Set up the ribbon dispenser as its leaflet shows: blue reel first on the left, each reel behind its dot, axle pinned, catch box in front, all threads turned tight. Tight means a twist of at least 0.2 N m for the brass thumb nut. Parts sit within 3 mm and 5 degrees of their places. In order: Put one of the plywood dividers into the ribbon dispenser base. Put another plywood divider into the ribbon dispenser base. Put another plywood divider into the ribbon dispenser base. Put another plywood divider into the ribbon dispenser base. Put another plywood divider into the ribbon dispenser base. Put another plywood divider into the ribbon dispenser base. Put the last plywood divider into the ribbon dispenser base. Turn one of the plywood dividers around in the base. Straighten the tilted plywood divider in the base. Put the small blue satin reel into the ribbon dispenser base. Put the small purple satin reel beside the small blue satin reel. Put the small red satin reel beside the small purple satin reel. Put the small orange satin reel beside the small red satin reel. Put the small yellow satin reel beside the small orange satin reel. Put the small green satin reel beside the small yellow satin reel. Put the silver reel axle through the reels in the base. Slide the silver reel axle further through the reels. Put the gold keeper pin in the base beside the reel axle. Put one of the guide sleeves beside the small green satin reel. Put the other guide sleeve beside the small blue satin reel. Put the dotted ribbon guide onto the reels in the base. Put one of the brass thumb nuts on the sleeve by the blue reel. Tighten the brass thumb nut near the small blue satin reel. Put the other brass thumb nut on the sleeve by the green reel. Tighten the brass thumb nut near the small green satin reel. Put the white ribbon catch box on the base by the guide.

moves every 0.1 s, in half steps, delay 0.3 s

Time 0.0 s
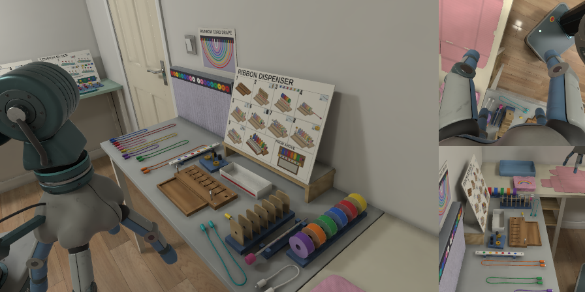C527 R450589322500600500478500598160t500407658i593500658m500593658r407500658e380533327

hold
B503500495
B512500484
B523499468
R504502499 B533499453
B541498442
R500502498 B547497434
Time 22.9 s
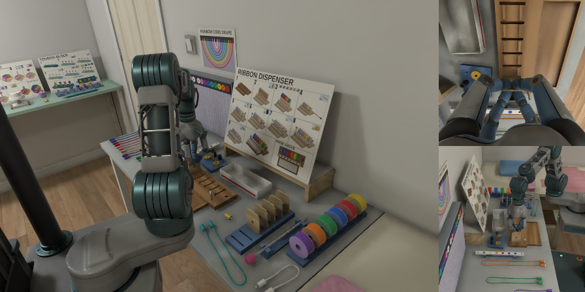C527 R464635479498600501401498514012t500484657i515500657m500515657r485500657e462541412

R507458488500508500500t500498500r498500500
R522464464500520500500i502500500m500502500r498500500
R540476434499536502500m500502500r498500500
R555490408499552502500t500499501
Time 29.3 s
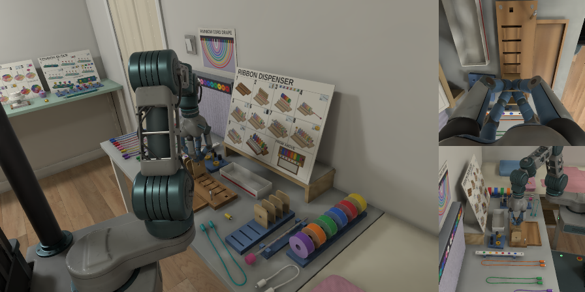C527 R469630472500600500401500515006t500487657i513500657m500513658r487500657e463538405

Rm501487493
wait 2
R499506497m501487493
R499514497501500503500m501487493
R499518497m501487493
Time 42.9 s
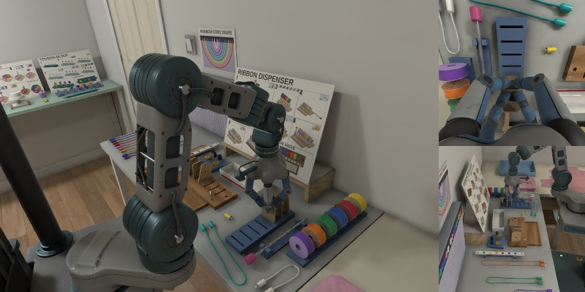C527 R523635410500600500513500599013t500485657i516500657m500517657r484500657e475535367

Rt500503498i496500498m500496498r505500497
Rt500507497i492500495m500492495r510500495
Rt500509496i489500493m500488493r514500493
Rr512500494
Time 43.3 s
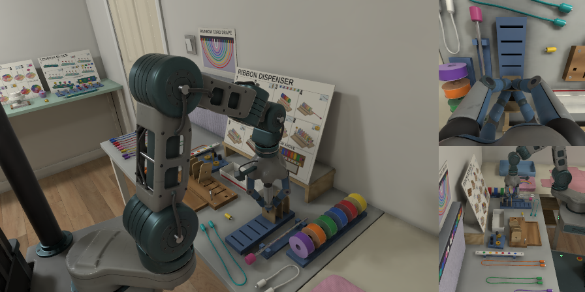C527 R523635410500600500513500599010t500486658i513500658m500515658r484500658e475535367

hold
hold
R500476500
R495454507500494500500
R473460530500472500500
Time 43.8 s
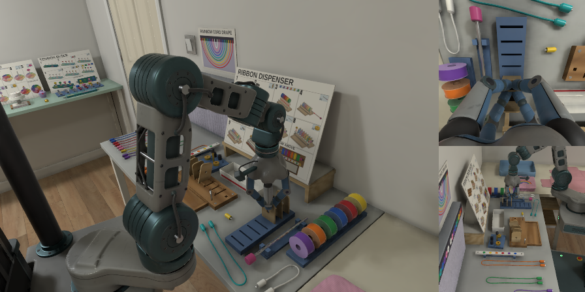C527 R523635410500600500513500599006t500488657i512500657m500514657r486500657e475535367

R447480560498446499500
R425494586498426499500
R414496598500414500500
R407498604499408502500
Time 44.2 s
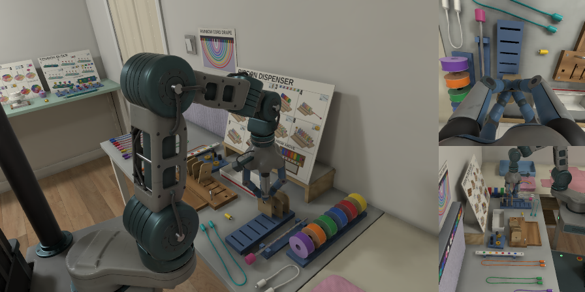C527 R517628416500600500493500600006t500488657i512500657m500513656r486500657e472534367

R404498605499408502500
R405498604500408500500
R408496601502410501500
R419496590502420501500
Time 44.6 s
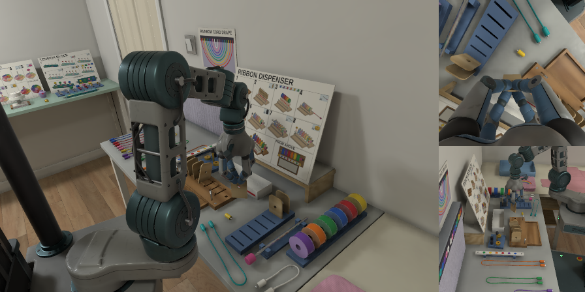C527 R498628437500600499434500575006t500488657i512500657m500513656r486500657e470534377

R432500576502432501500
R453510550502454501500
R475520529500474500500
R491516511
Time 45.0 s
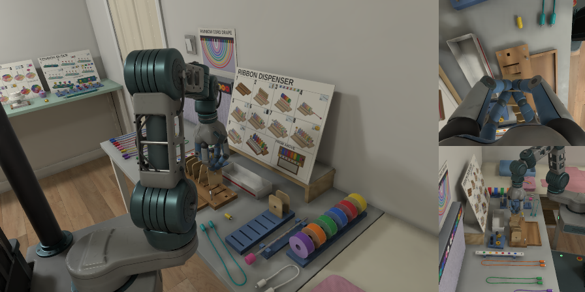C527 R481627456500600500403500526006t500488657i512500657m500513656r486500657e467536390

hold
R501500498
R503500499502500501500
hold
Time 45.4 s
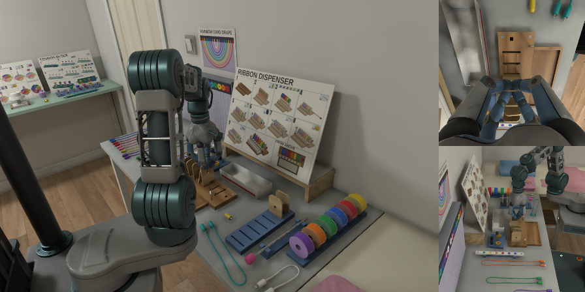C527 R477630460500600499401500514006t500488657i512500657m500513656r486500657e466536394

hold
hold
R501506498501502498500
R503512499503502499500
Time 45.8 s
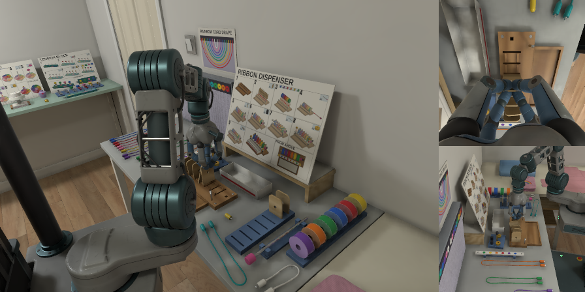C527 R478630460500600500401500514006t500488657i512500657m500513656r486500657e466536394

R502516501
R500518500
R498518499
R500516500
R500510500
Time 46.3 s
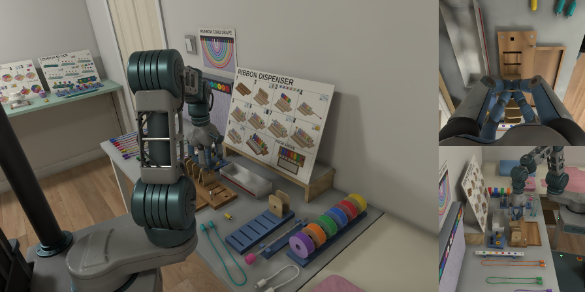C527 R478633460500600501401500515006t500488657i512500657m500513656r486500657e467537394

R500504500
hold
R500500500t500507496m499491495
hold
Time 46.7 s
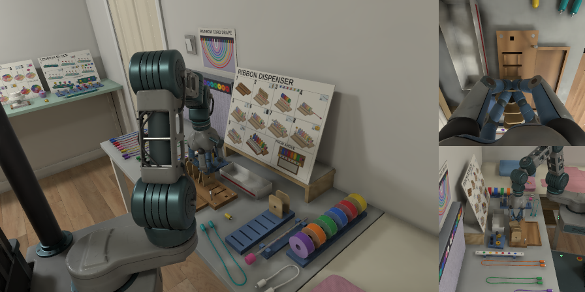C527 R478635460500600501401500515006t500488657i512500657m500513656r486500657e467537395

Rt500504498i495500498m499495498r506500497
Rt500500501i501500500m500499500r499500500
Rt500498500i502500500m500502500r498500500
Rt500497500i503500500m500503500r497500500
hold
Rt500498500i502500500r498500500
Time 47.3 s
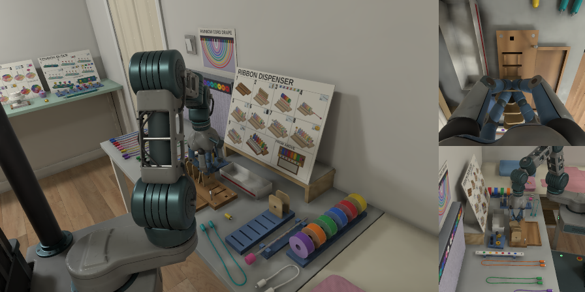C527 R478635460500600501401500515009t500487658i514500657m500515657r485500657e467537395

Rm500501500
Rt500498500m500499500
R500490500i501500500m500500501
R500470500
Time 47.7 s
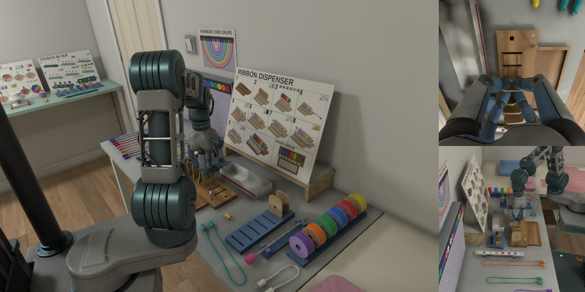C527 R478635460500600501401500515014t500484657i516500657m500517657r483500657e467537395

R509458493500506500500t500497500i503500500m500503500r498500500
R524462480500520500500
R545476460500540500500t500498500m500502500
R567490439500558500500
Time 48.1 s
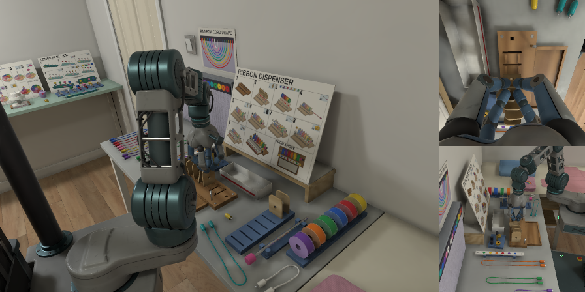C527 R478630459500600501401500516016t500482657i517500657m500517658r482500657e467536393

R583500424499570502500
R590504418499578502500
R593504417499582502500
R592502415497582501500
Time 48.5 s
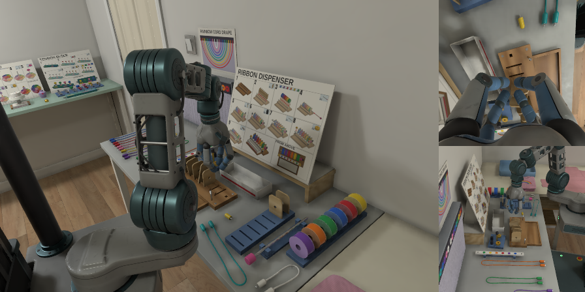C527 R491627448501600501415500552020t500480657i519500657m500519657r480500657e469535384

R594502415497580501500e522502462
R590502418500578500500
R581504425500572500500
R569502438500562500500
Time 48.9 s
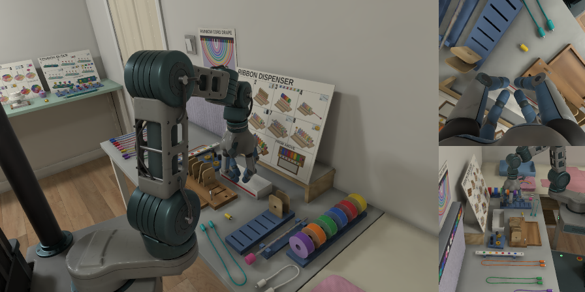C527 R511628430500600500459500591020t500480657i519500657m500519658r480500657e473535375

R554502453498548499500
R539500464498534499500
R524500479500520500500
R510500491
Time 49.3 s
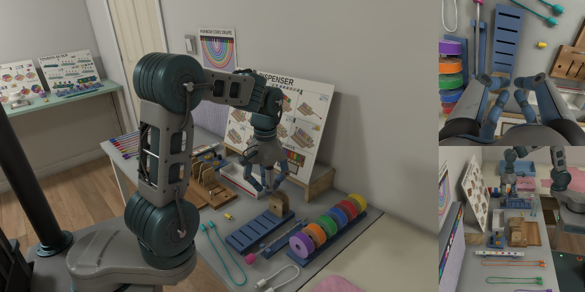C527 R526629417500600500503500600020t500480657i519500657m500519658r480500657e477535371

hold
hold
hold
hold
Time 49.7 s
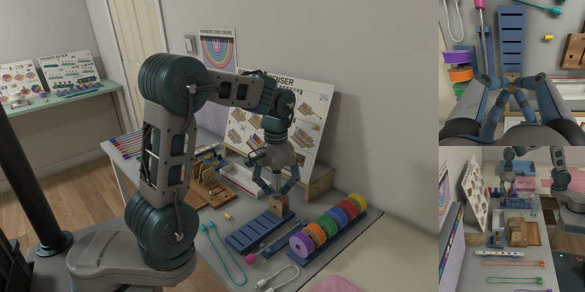C527 R529629414500600501513500599020t500480657i519500657m500519658r480500657e478535370

R499514502
R499528502
R500532500
R500526500
R498516499
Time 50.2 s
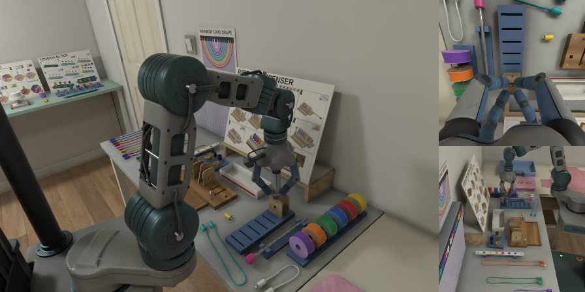C527 R528631414500600500512500599020t500480657i519500657m500519658r480500657e479536371

hold
hold
Rt500504500i496500500m500495500r504500500
hold
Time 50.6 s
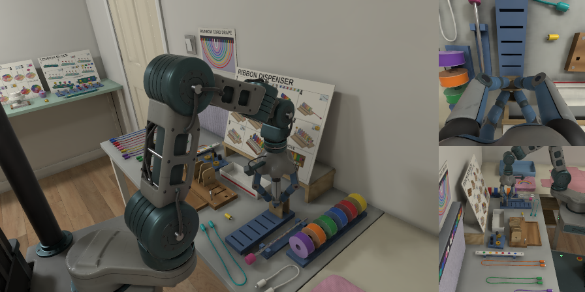C527 R528635414500600500512500599020t500480657i519500657m500519658r480500657e480536372

Rt500505500m500495500r504500500
Rt500505500i496500500m500495500r505500500
Rt500505500i496500500m500495500
Rt500499500i496500500m500500499r505500500
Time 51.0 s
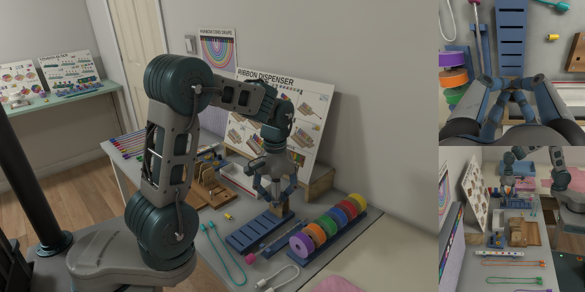C527 R528635414500600500512500599012t500484657i516500657m500515658r484500657e480536372

Rt500502498i497500498m500495497r503500498
Rt500505497i493500496m500490495r508500496
Rt500509496i489500494m500486493r511500493
hold
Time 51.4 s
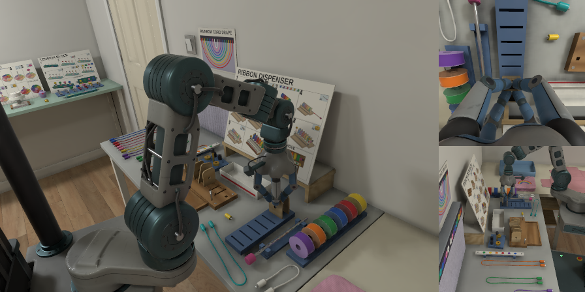C527 R528635414500600500512500599010t500485658i514500658m500514658r486500658e480536372

Rm500488494
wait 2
R500476500
R496456505498496499500
R472460525498472499500
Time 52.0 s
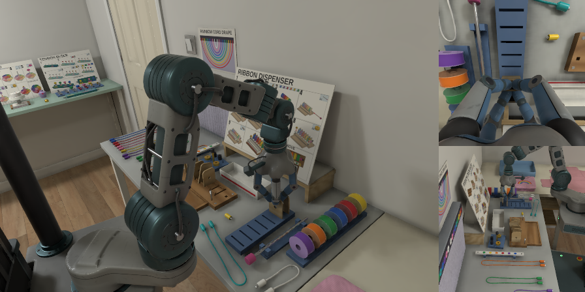C527 R528635414500600500512500599006t500487657i513500657m500512657r487500657e480536372

R445480549500446500500
R423492566500426500500
R410496575500414500500
R406498580500408500500
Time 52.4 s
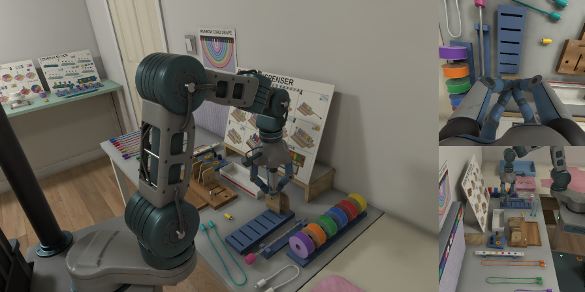C527 R523628419500600500493500600006t500487657i513500657m500512657r487500657e476535371

R405498582500408500500
R406498580500410500500
R409496579500412500500
R416498571500418500500
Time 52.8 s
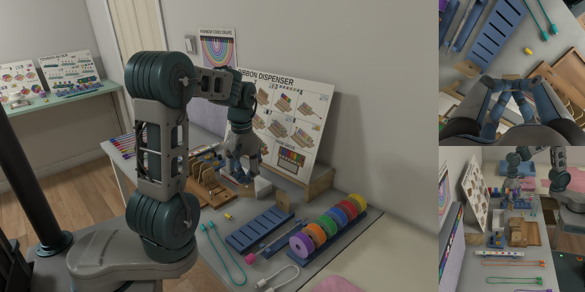C527 R504627436500600500434500575006t500487657i513500657m500512657r487500657e471534377

R429500561500430500500
R453510541500454500500
R473520523499474502500
R490514509
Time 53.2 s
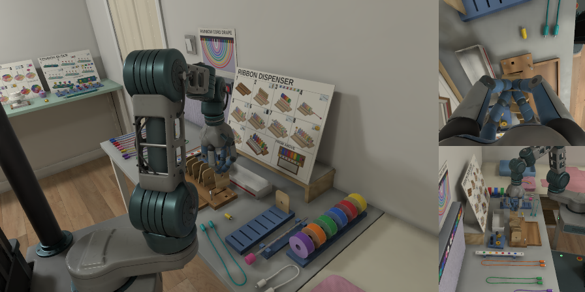C527 R486627451501600500403501526006t500487657i513500657m500512657r487500657e468535386

R497504503502498501500
hold
R501500498
hold
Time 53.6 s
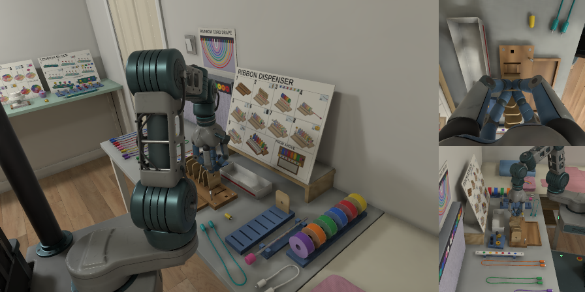C527 R483630454500600500401500514006t500487657i513500657m500512657r487500657e468536389

hold
R499504497499504502500
R500508496498506504500
R500508496
R501506498499502502500
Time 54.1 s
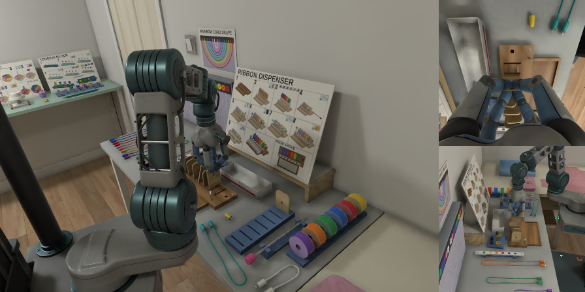C527 R482630453500600500401500515006t500487657i513500657m500512657r487500657e468536389

R500510500
R500516500
R500518500
R500516500
